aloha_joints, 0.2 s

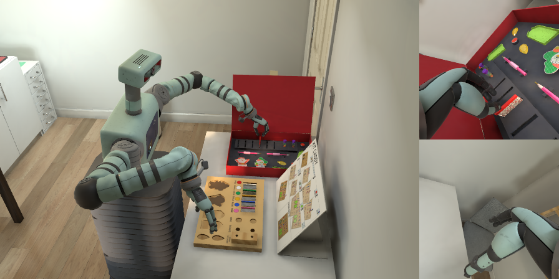R joints 97 115 -72 120 -137 109 -138, 400 -472 350, 0 0 -100, 64 -77 0, 81, tips 13 -10 103, 18 89 104, 3 90 105. L joints 47 76 -50 97 72 -57 57, 554 371 85, 0 -1 -100, -100 0 0, 13, tips 13 -27 104, 18 -52 105, 4 -52 105. Torso joints 246. Base. Camera 562 -1288 1266, -13 80 -59, 99 14 -4
[0.826, 1.324, -0.878, 1.701, 1.250, -0.988, 1.002, 0.16, 0.013, -0.027, 0.104, 0.018, -0.052, 0.105, 0.004, -0.052, 0.105, 1.695, 2.004, -1.260, 2.099, -2.383, 1.907, -2.412, 1.00, 0.013, -0.010, 0.103, 0.018, 0.089, 0.104, 0.003, 0.090, 0.105, 0.246, 0.000, 0.000, 0.000]

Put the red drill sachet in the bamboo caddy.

[0.806, 1.300, -0.885, 1.685, 1.213, -0.970, 1.005, 0.16, 0.013, -0.027, 0.104, 0.018, -0.052, 0.105, 0.004, -0.052, 0.105, 1.695, 2.003, -1.260, 2.098, -2.383, 1.908, -2.412, 1.00, 0.013, -0.010, 0.103, 0.018, 0.089, 0.104, 0.003, 0.090, 0.105, 0.246, 0.000, 0.000, 0.000]
